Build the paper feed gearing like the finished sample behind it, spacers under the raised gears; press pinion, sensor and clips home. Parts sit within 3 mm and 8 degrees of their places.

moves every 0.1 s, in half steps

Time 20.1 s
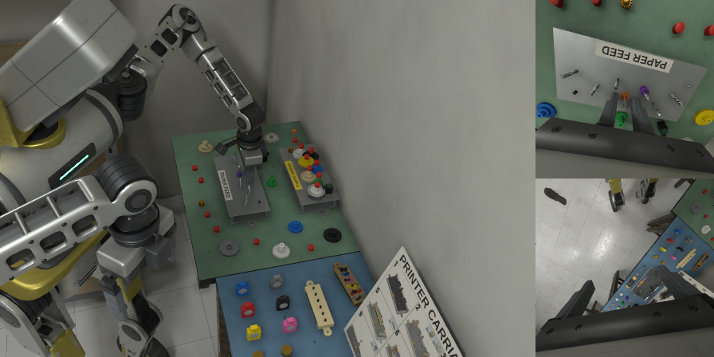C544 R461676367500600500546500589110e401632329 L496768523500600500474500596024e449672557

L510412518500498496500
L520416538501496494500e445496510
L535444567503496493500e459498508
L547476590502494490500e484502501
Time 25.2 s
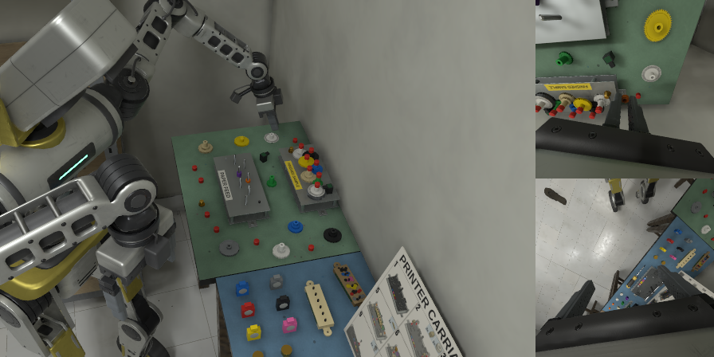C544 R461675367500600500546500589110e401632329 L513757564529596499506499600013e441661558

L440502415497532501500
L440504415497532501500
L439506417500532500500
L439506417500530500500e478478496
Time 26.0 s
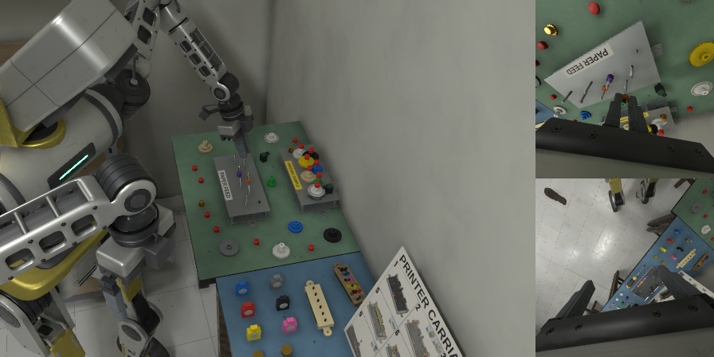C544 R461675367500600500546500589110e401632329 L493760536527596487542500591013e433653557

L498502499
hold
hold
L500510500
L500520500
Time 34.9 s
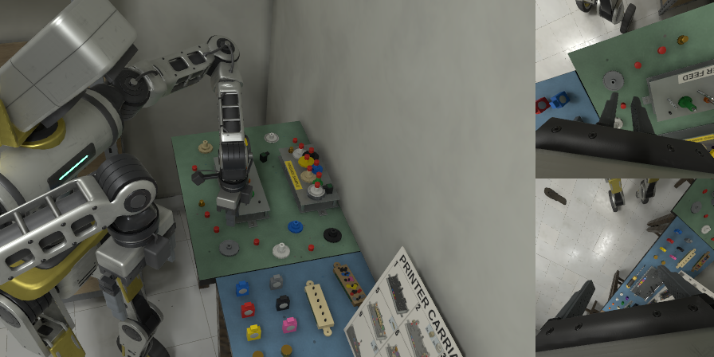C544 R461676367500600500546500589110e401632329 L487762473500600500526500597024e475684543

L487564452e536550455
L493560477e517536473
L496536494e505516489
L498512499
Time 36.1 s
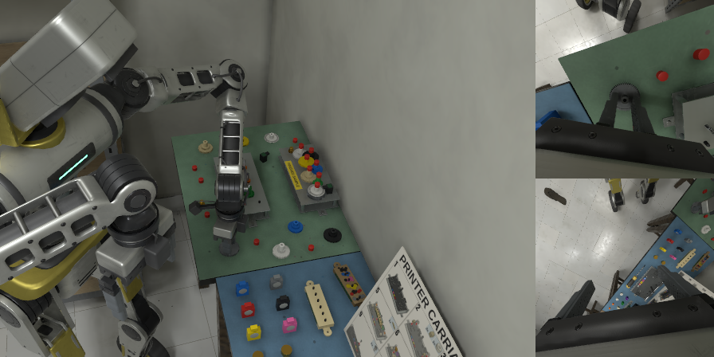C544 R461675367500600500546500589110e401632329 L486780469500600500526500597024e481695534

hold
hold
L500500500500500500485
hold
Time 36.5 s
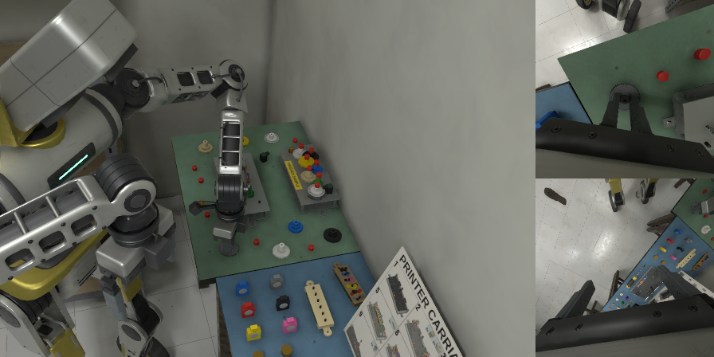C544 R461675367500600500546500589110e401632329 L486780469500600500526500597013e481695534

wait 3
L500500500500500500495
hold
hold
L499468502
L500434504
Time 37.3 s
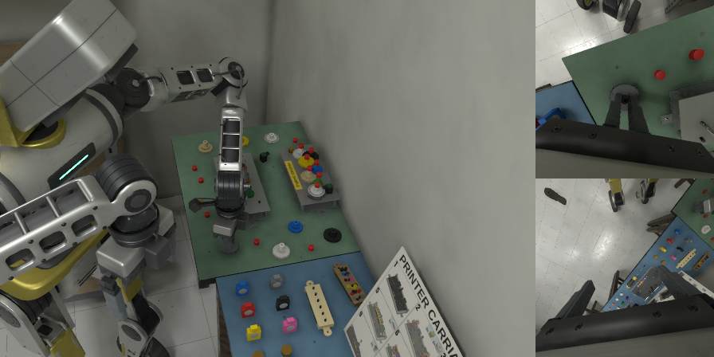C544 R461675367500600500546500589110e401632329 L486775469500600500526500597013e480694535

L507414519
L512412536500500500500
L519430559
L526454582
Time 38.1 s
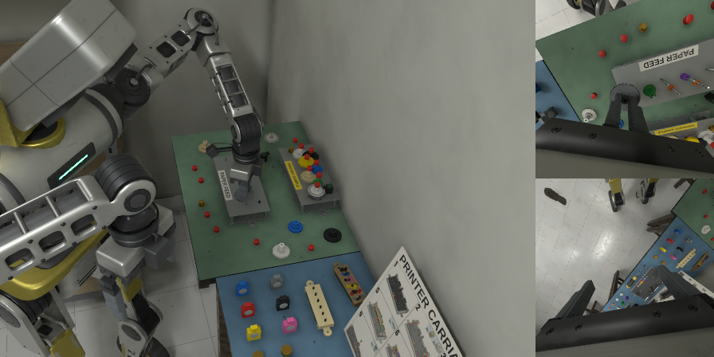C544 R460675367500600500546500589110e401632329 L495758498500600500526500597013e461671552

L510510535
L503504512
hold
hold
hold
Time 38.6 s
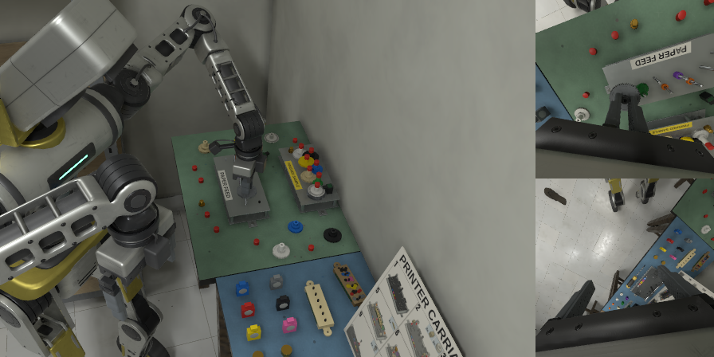C544 R461675367500600500546500589110e401632329 L496759500500600500526500597013e460670553

L500510500
L498522499
L500530500
L500532500
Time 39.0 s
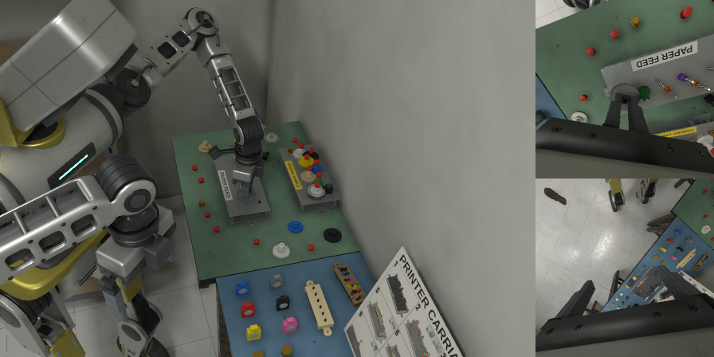C544 R461675367500600500546500589110e401632329 L496764500500600500526500597013e461671552

L500540500
L500544500
L500532500
L500514500500500500511
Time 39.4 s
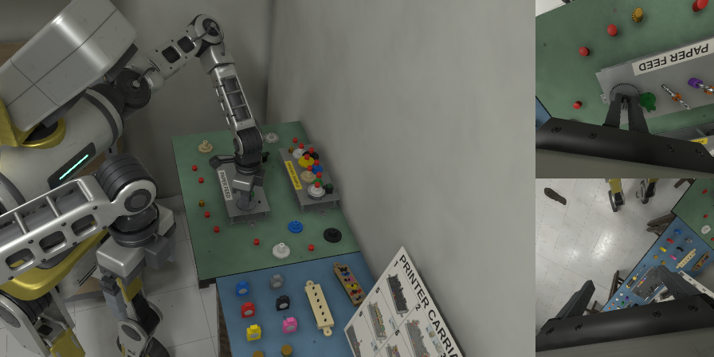C544 R461675367500600500546500589110e401632329 L496771500500600500526500597014e464675551

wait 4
L500500500
hold
hold
L500468500
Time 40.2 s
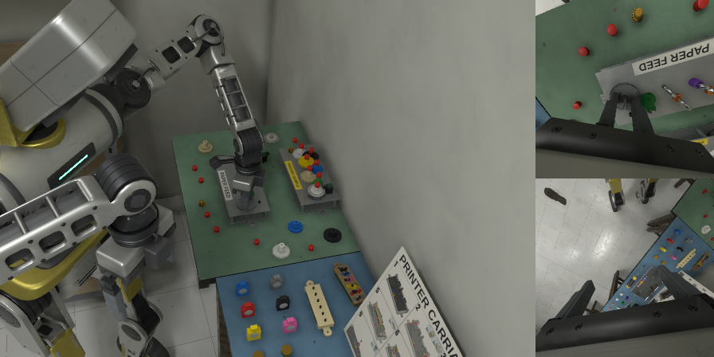C544 R461675367500600500546500589110e401632329 L495771500500600500526500597024e464675551

L502438496
L513428482
L527438464
L545464441
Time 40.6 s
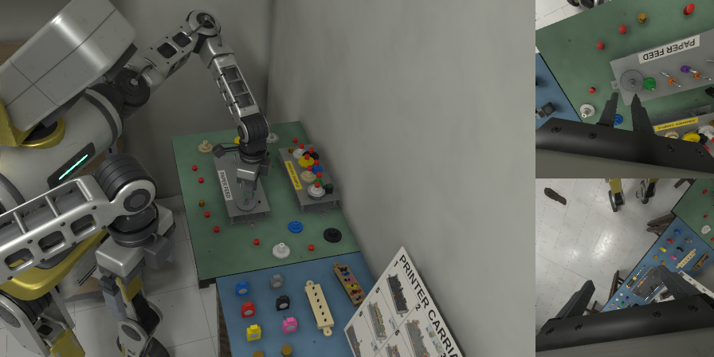C544 R460675367500600500546500589110e401632329 L500756495500600500526500597024e463672552

L557490423
L562504414e577554443
L561508416
L560520422
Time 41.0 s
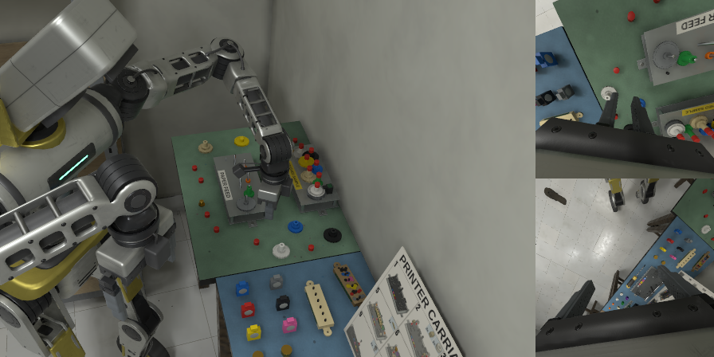C544 R461675367500600500546500589110e401632329 L513757477500600500526500597024e478683540

L552540429
L536552450
L519552473
L506534492
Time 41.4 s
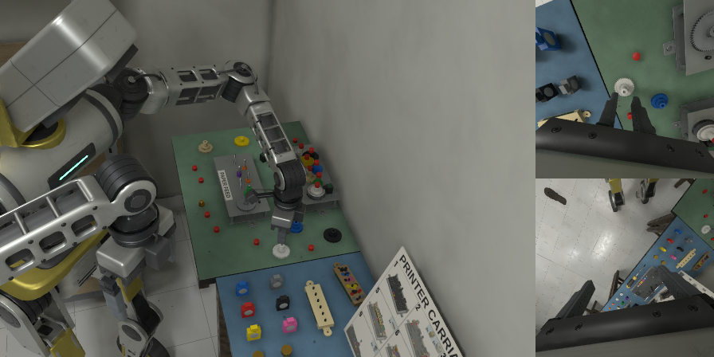C544 R461675367500600500546500589110e401632329 L520768468499600500526500597024e487692529

hold
hold
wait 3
L499500502
hold
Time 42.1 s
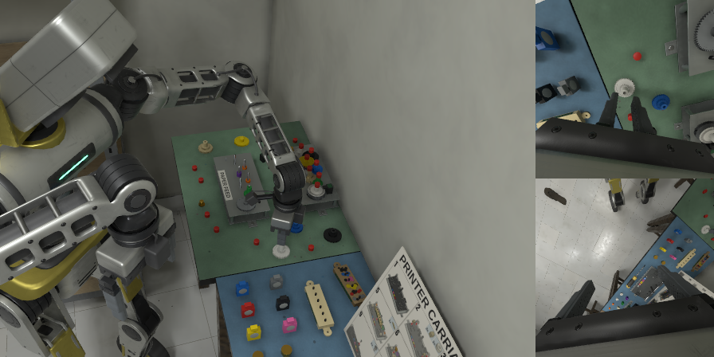C544 R461675367500600500546500589110e401632329 L520768468500600500526500597024e487692528

hold
hold
L500520500
L500540500
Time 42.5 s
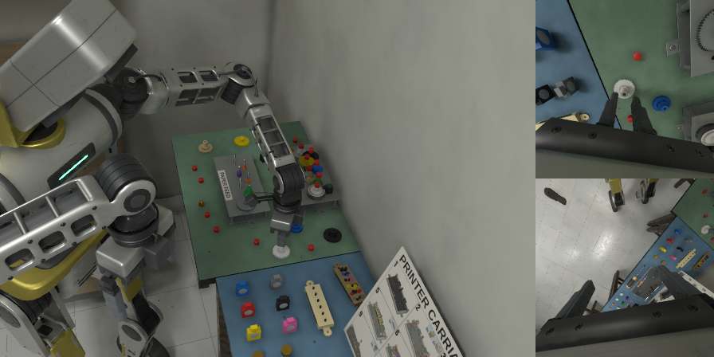C544 R460675367500600500546500589110e401632329 L520771468500600500526500597024e487693528

L498540499
L500528500
L500516500
L500508500
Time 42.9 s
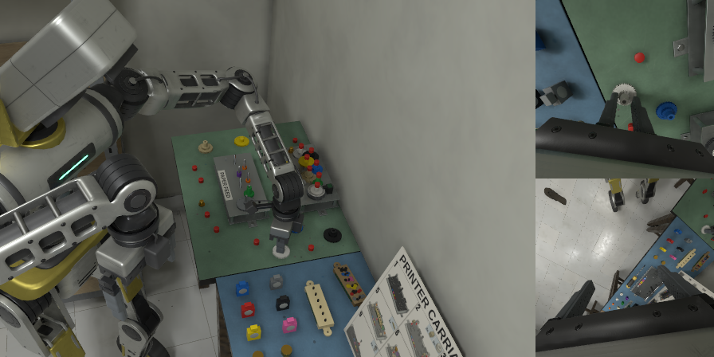C544 R461675367500600500546500589110e401632329 L520776468500600500526500597024e487696527

hold
hold
L500500500500500500485
hold
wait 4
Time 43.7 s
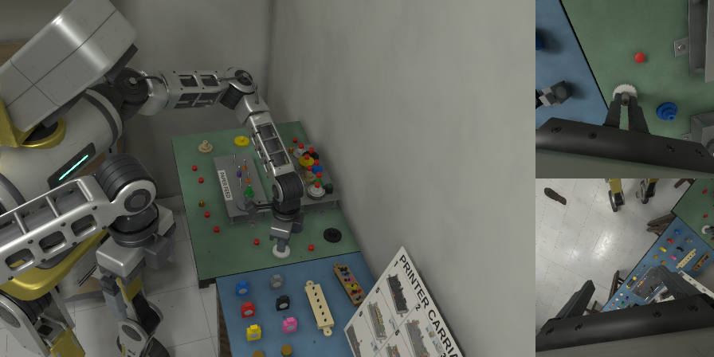C544 R461675367500600500546500589110e401632329 L520777468500600500526500597013e487696527

L500500500
hold
L500500500500500500495
L500500500500500500504
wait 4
L499468502
L497436505
L489418524
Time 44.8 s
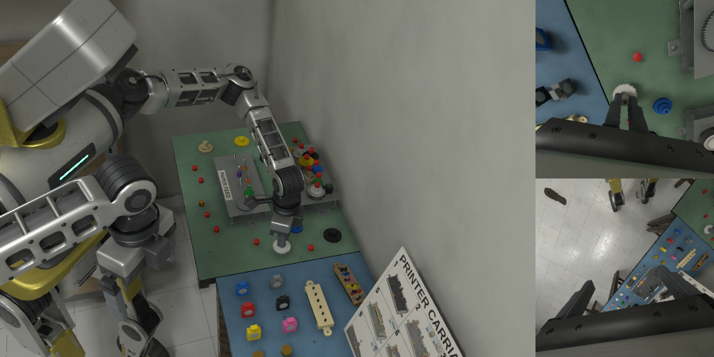C544 R461675367500600500546500589110e401632329 L520770468500600500526500597013e486693529

L480418544
L470432565
L463454580
L459474589
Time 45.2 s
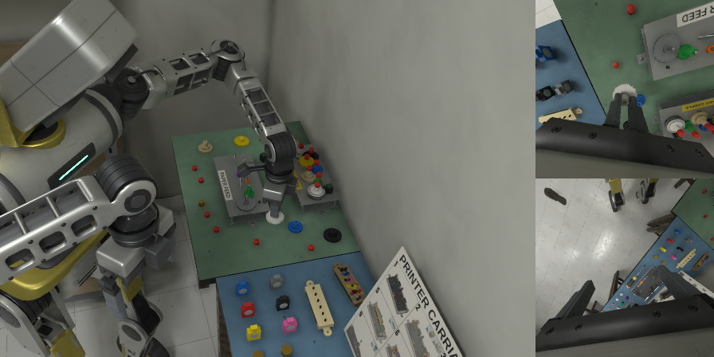C544 R461675367500600500546500589110e401632329 L513755481500600500526500597013e477683541

L457488593
L455496594
L455498594
L457500594e419448538
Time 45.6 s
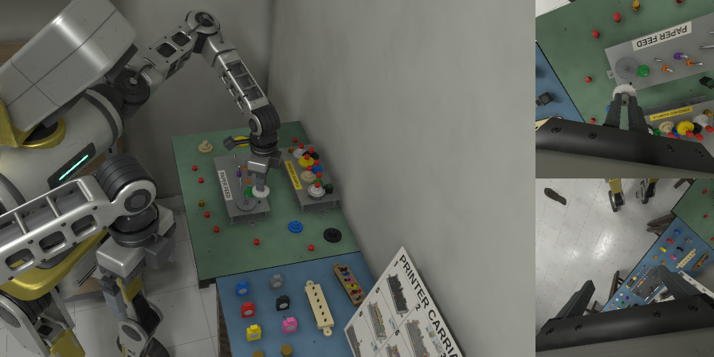C544 R461675367500600500546500589110e401632329 L504753502500600500526500597013e461671553

L457502594
L457500594
L456500596
L457502594
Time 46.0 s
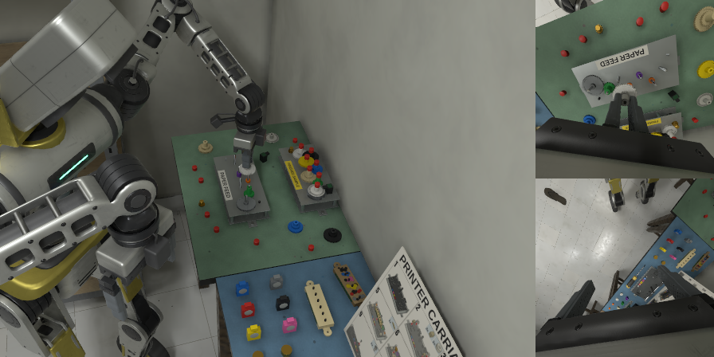C544 R461675367500600500546500589110e401632329 L494754523500600500526500597013e444660557

L457506593
L466508579
L473510558
L485508533
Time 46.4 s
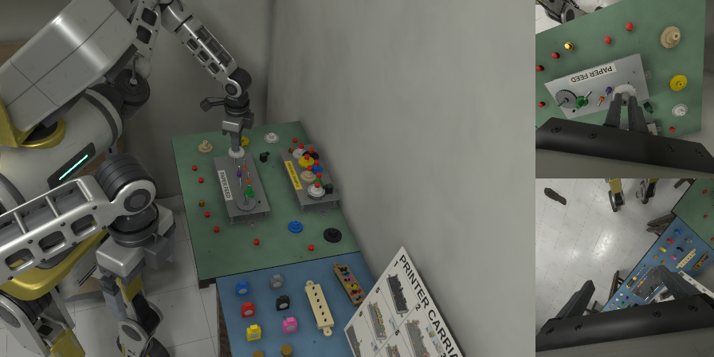C544 R460675367500600500546500589110e401632329 L486755539500600500526500597013e434654557

hold
hold
hold
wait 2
L501500498
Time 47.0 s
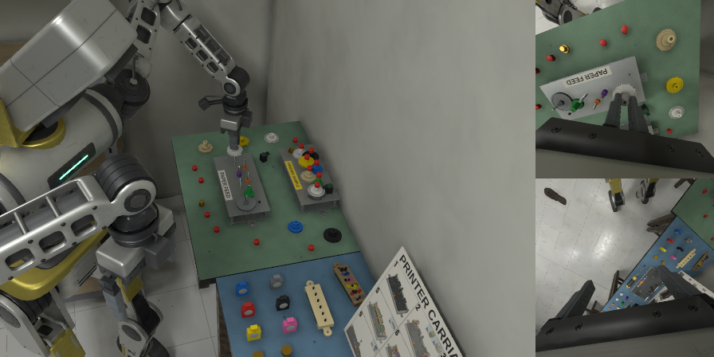C544 R461675367500600500546500589110e401632329 L485756541500600500526500597013e433653557

hold
hold
hold
L500510500
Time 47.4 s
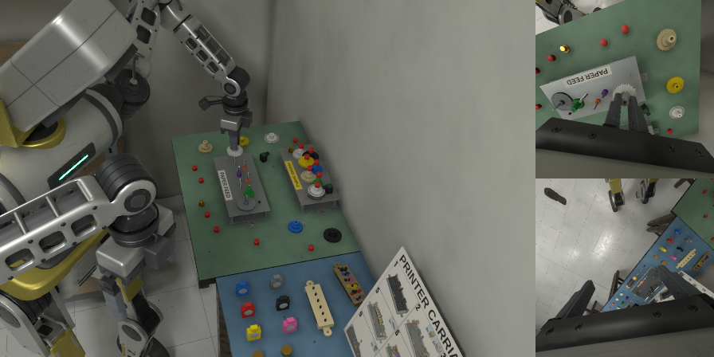C544 R461675367500600500546500589110e401632329 L486756541500600500526500597013e434653557

L501520498
L500528500
L500532500e514520504
L500540500e521522503
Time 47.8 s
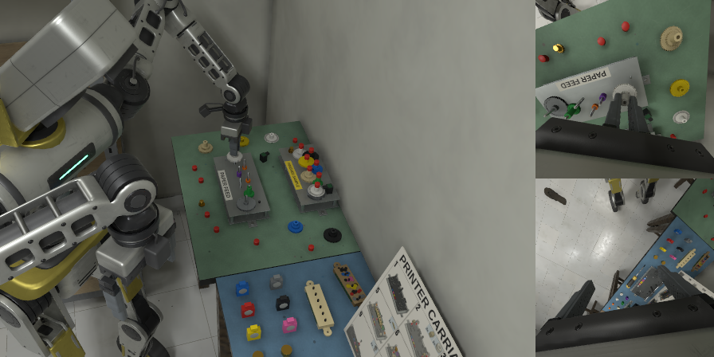C544 R461675367500600500546500589110e401632329 L486762540500600500526500597013e437656557

L500544500
L500532500
L500514500500502500511
L500504500
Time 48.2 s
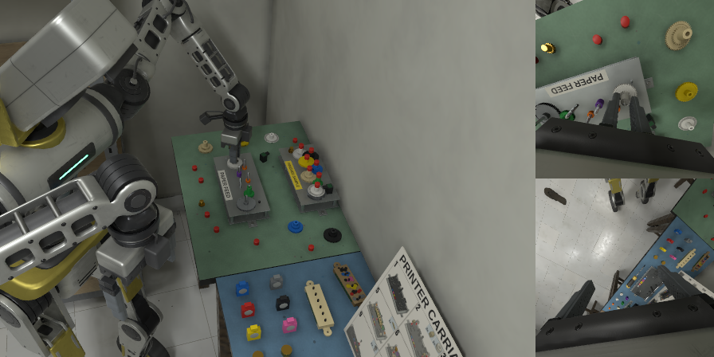C544 R461675367500600500546500589110e401632329 L486768540500600500526500596024e441659557

hold
hold
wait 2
L497470501
L492446507
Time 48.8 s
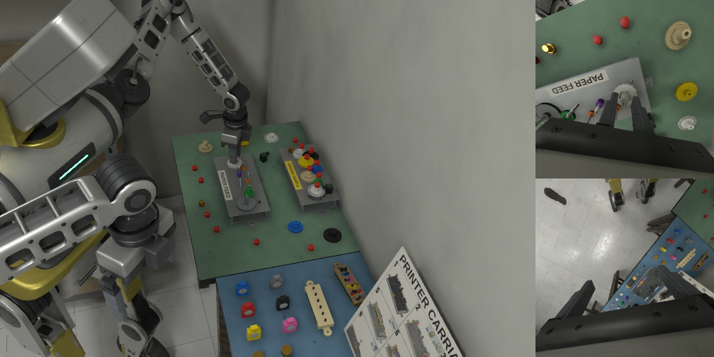C544 R461675367500600500546500589110e401632329 L486766541500600500526500596024e439658557

L468454531
L445478556e438470496
L435492569e434474494
L432502570e443482494
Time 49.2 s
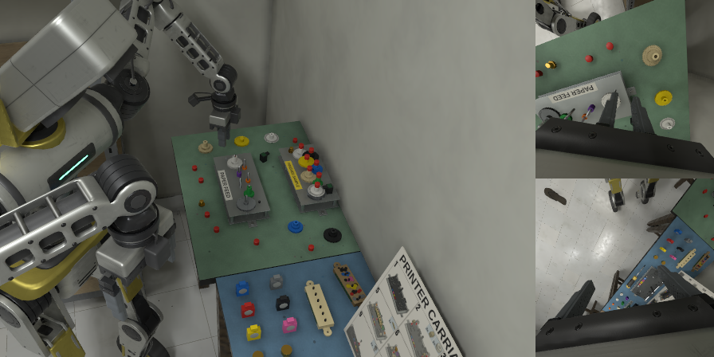C544 R461676367500600500546500589110e401632329 L475759551500600500526500596024e427651556

L433514568e456492495
L439526565e465508499
L457538546e485518504
L475542526e506522507
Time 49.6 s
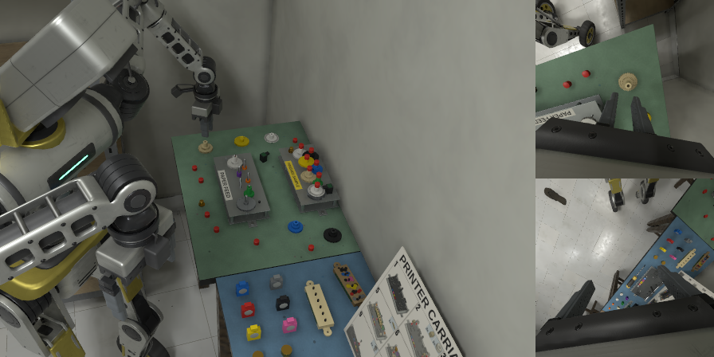C544 R460675367500600500546500589110e401632329 L463765564500600500526500596024e419652556

L491528509
L498510504
L500500500
hold
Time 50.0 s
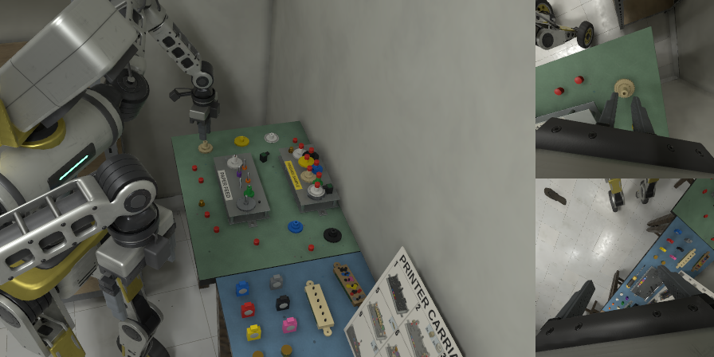C544 R460675367500600500546500589110e401632329 L461768565500600500526500596024e421654557

L500504500
L500520500
L501536498
L501536498
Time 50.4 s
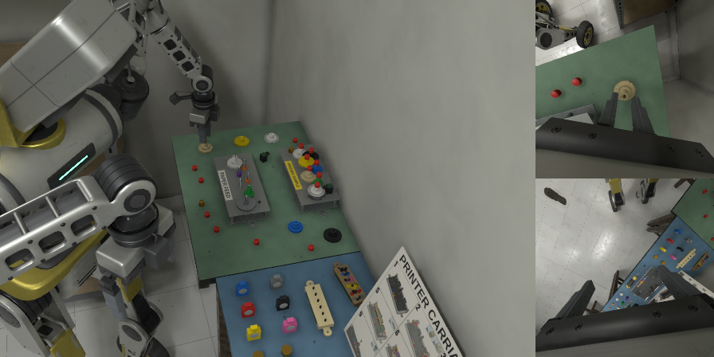C544 R460675367500600500546500589110e401632329 L461772565500600500526500596024e423657558

L502528501
L500516500
L500508500
hold
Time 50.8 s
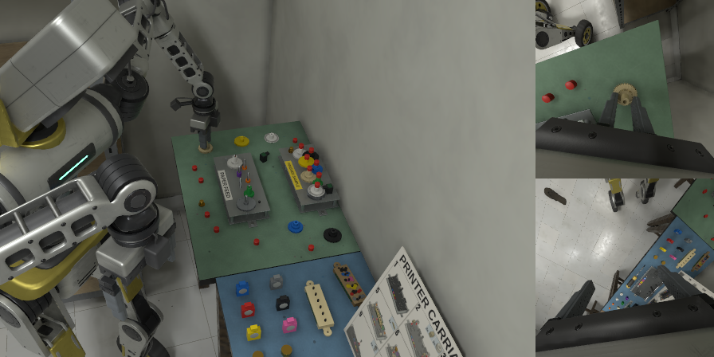C544 R461675367500600500546500589110e401632329 L462777565500600500526500596024e426659558

L500502500
L500500500500500500485
hold
hold
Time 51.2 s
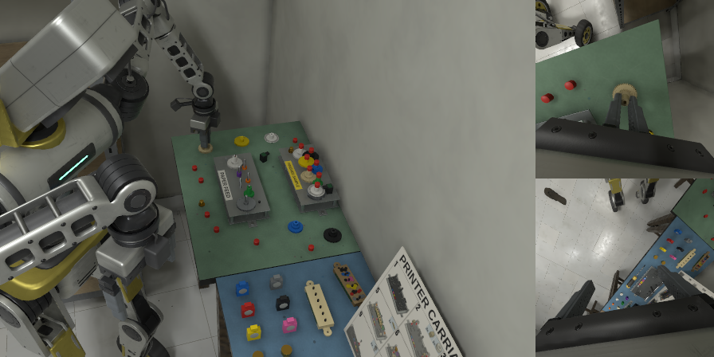C544 R461675367500600500546500589110e401632329 L462777565500600500526500596013e426659558

hold
hold
L500500500500500500495
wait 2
L501468498500496500500
L503436495500494500500
L511420481500494500500
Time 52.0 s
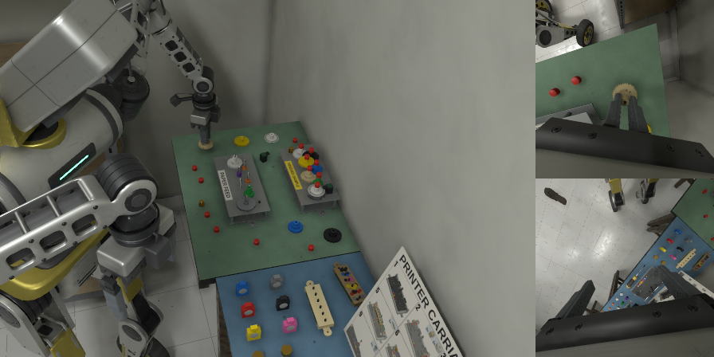C544 R461675367500600500546500589110e401632329 L462770565500600500524500597013e423655557

L523420460500494500500
L537434440500494500500
L546454424500492500500e511480494
L550474415498492499500e526498501
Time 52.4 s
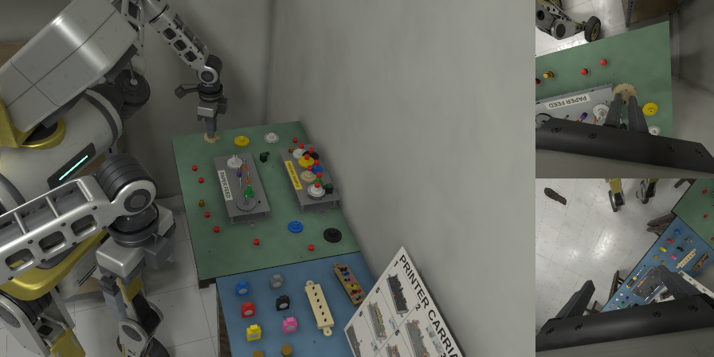C544 R461675367500600500546500589110e401632329 L469756553500600501519499598013e421646554

L552486412498492499500e541510506
L552496412500492500500e553520509
L552500412500494500500e559530510
L553504410498494499500e565540508
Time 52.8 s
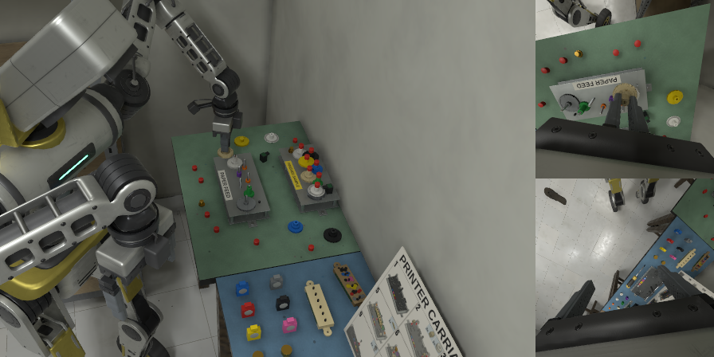C544 R461675367500600500546500589110e401632329 L481754533500600500514500599013e432650556

L553504414498492499500e566544504
L544508428500492500500e561542502
L531510446
L518506471498498499500
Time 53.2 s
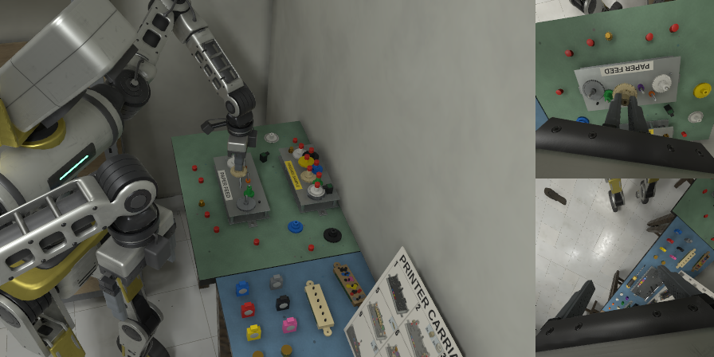C544 R461675367500600500546500589110e401632329 L490755518500600500509500600013e445659557

hold
L500500500
hold
L500502500
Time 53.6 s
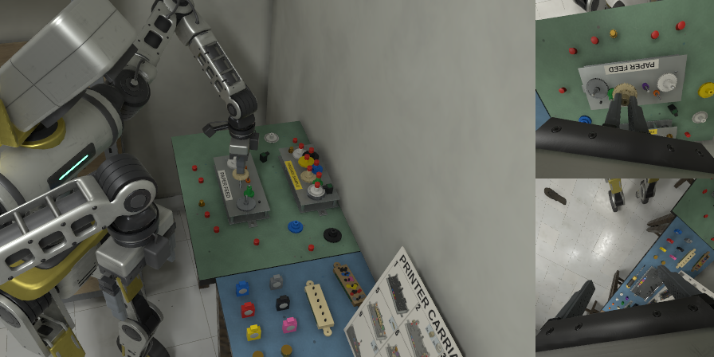C544 R461675367500600500546500589110e401632329 L491756517500600499509501600013e446660556

L500510500
L500520500
L500528500
L500534500
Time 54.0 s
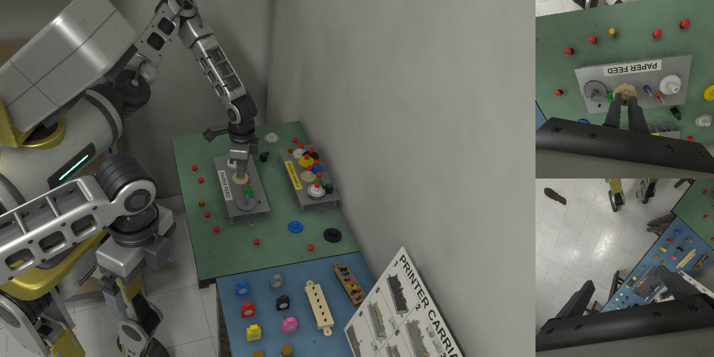C544 R461675367500600500546500589110e401632329 L491760517500600499509501600013e448661556

L500540500
L500544500500500500504
L500532500
L500514500502500501511
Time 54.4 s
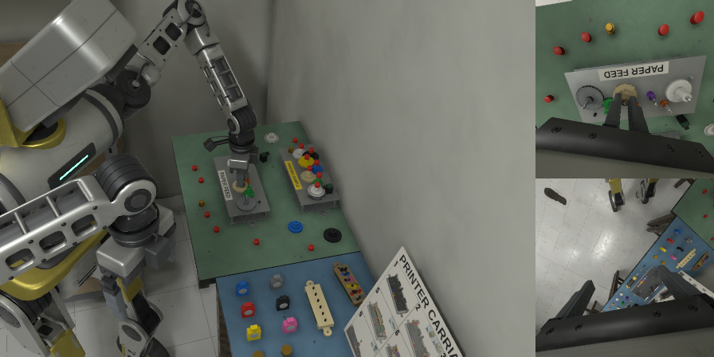C544 R461675367500600500546500589110e401632329 L491768517500600500509500600024e453665555

L500504500
hold
hold
hold
L500464500
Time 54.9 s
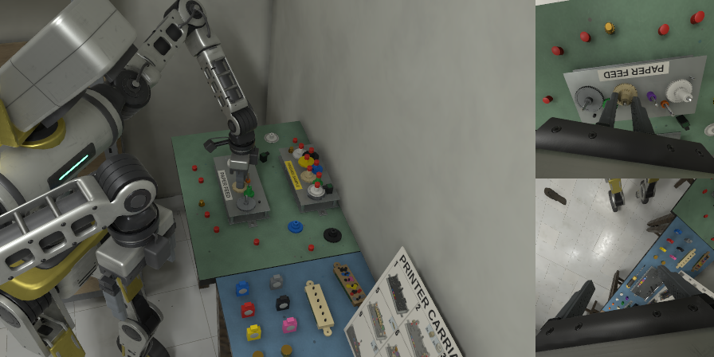C544 R461675367500600500546500589110e401632329 L491768517500600500509500600024e454665555

L506434496
L533440476
L564464452
L586484438
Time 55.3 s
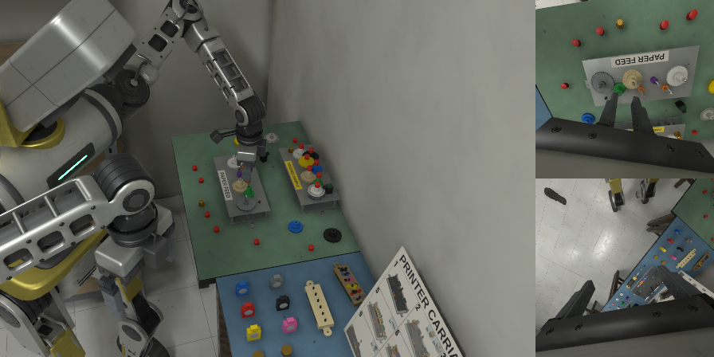C544 R460675367500600500546500589110e401632329 L498757511500600500509500600024e454665555

L589496435
L587504435
L589510435
L585526440
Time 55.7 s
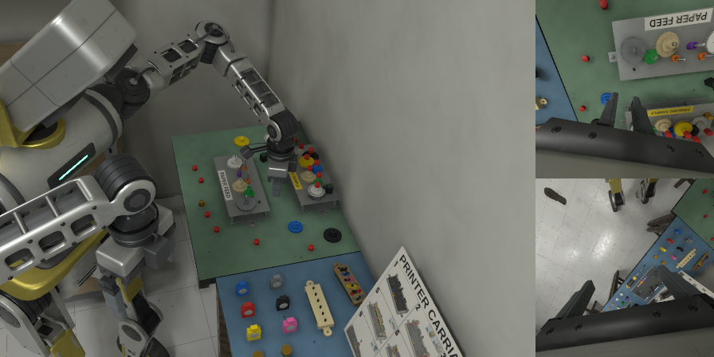C544 R460675367500600500546500589110e401632329 L518757497499600500509500600024e471679547

L576544445499500497500e564546442
L551556462e543536454
L528556482
L509540495
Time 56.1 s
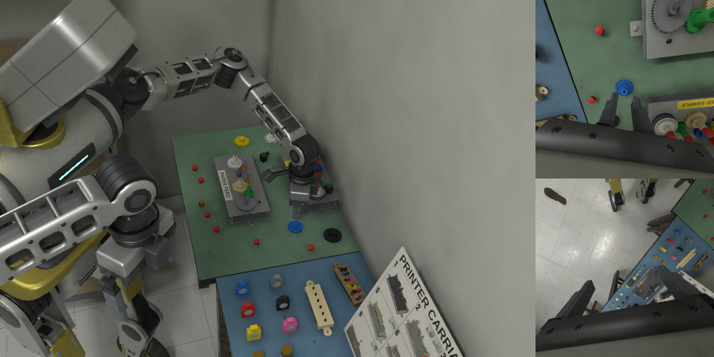C544 R461675367500600500546500589110e401632329 L529768489500600500509500600024e481688536

hold
hold
hold
hold
hold
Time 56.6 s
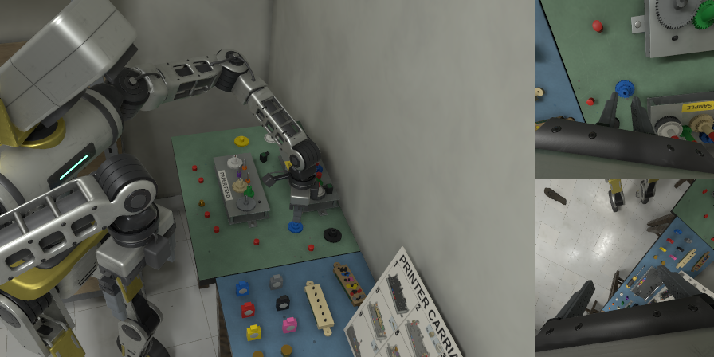C544 R461675367500600500546500589110e401632329 L530770489500600500509500600024e481689536

L499500502
hold
hold
hold
L500520500
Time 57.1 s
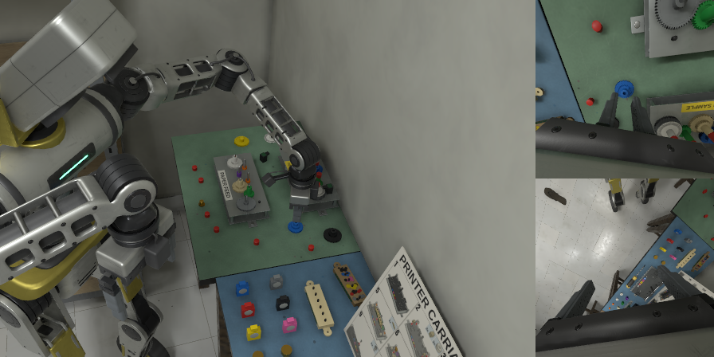C544 R461675367500600500546500589110e401632329 L530770489500600500509500600024e481689536

L500538500
L500538500
L500526500
L500514500
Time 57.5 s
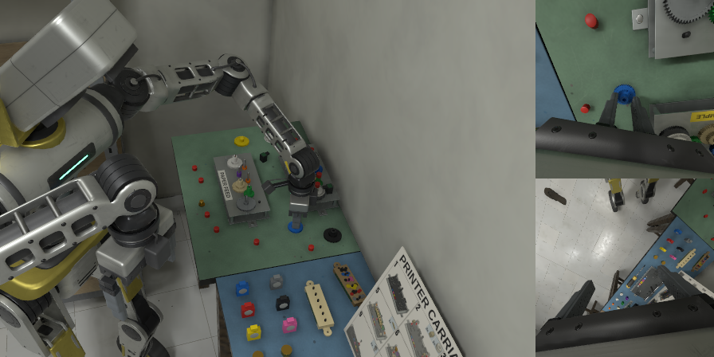C544 R461675367500600500546500589110e401632329 L530777489500600500509500600024e482692534

L500508500
hold
hold
L500500500500500500485
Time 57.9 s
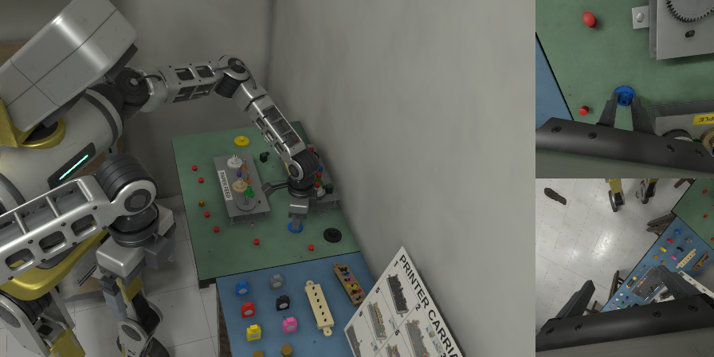C544 R461675367500600500546500589110e401632329 L530778489500600500509500600024e482692534

hold
hold
hold
hold
L500500500500500500495
L500500500500500500504
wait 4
L499466502500496500500
